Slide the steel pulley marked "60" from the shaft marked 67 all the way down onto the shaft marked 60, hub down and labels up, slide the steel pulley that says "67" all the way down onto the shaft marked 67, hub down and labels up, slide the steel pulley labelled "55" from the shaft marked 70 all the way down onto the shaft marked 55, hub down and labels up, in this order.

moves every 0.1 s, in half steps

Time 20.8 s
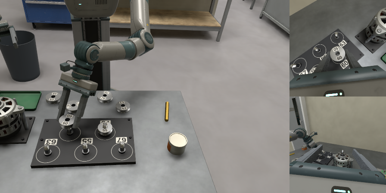C539 R372613444547507412412512454128e277559534 L442660402477584450409500542060e505623504

L502508504498500500500
L502510504
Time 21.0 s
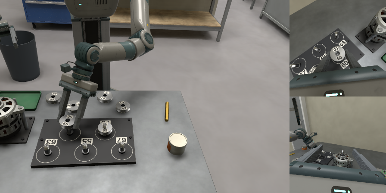C539 R372613444547507412412512454128e277559534 L442661402477584450409500542060e505623504

L500512502
L502512502
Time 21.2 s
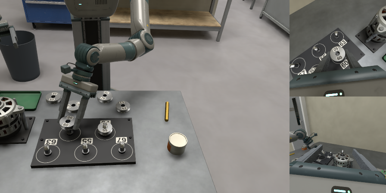C539 R372613444547507412412512454128e277559534 L442662402477583450409500542060e505624504

L500512502
L501512504
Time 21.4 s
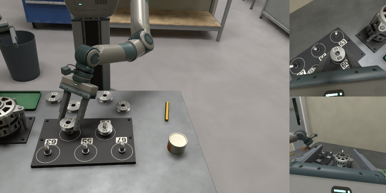C539 R372613444547507412412512454128e277559534 L442664402477583450409500542060e505625505

L501510504
L501510504
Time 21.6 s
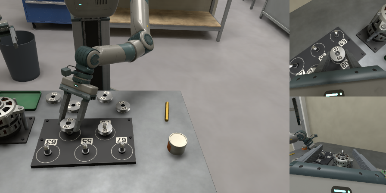C539 R372613444547507412412512454128e277559534 L442665402477583450409500542060e505625505

L501510504
L500512502
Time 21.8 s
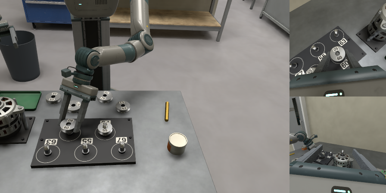C539 R372613444547507412412512454128e277559534 L442666402477583450409500542060e505626505

L500512502
L501516504
